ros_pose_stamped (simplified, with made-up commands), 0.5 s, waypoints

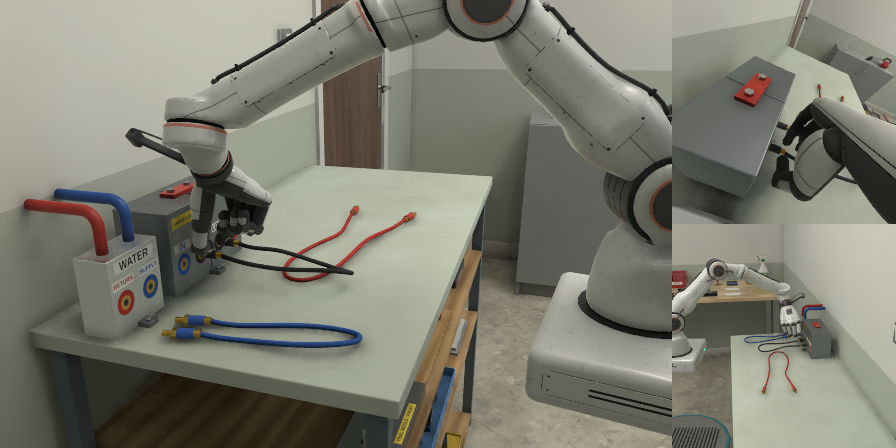R 738 126 65, 24 2 -97, 9 -100 0, 10, tips 23 44 154, 25 89 157, 9 63 97, -14 60 85, -31 57 77. Base. Camera 82 892 442, 45 -83 -32, -88 -47 -2
pose: {position: {x: 0.7375, y: 0.1262, z: 0.0647}, orientation: {x: -0.992, y: -0.044, z: -0.121, w: 0.004}}
gripper: {position: 0.0103}
thumb: {thumb_x: 0.0226, thumb_y: 0.0443, thumb_z: 0.1543}
index: {index_x: 0.0247, index_y: 0.0887, index_z: 0.1569}
middle: {middle_x: 0.0092, middle_y: 0.0630, middle_z: 0.0969}
ring: {ring_x: -0.0140, ring_y: 0.0603, ring_z: 0.0853}
little: {little_x: -0.0308, little_y: 0.0567, little_z: 0.0774}
base: {forward: 0.0000, left: 0.0000, turn_left: 0.000}

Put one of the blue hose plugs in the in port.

pose: {position: {x: 0.6390, y: 0.2297, z: 0.0445}, orientation: {x: -0.987, y: -0.081, z: -0.139, w: 0.010}}
gripper: {position: 0.0086}
thumb: {thumb_x: 0.0237, thumb_y: 0.0450, thumb_z: 0.1543}
index: {index_x: 0.0247, index_y: 0.0884, index_z: 0.1568}
middle: {middle_x: 0.0092, middle_y: 0.0616, middle_z: 0.1053}
ring: {ring_x: -0.0139, ring_y: 0.0570, ring_z: 0.0935}
little: {little_x: -0.0302, little_y: 0.0555, little_z: 0.0845}
base: {forward: 0.0000, left: 0.0001, turn_left: 0.000}
